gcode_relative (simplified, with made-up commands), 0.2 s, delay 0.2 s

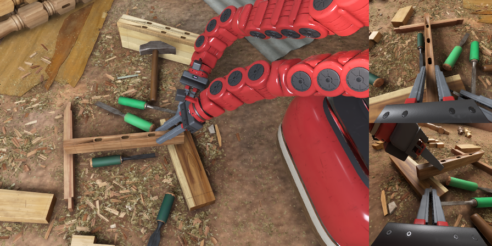R 517 -292 41, 53 67 -52, 79 -62 0, 6. L 589 -224 65, 72 -6 -69, -9 -100 0, 23. Camera 674 348 937, -15 -56 -81, -98 22 3

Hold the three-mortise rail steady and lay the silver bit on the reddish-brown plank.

T1 G91 G1 X-0.3 Y-0.1 Z1.0 A0.0 B0.0 C0.0 S22.0
T2 G91 G1 X-0.4 Y0.5 Z-0.1 A0.0 B0.0 C0.0 S46.7
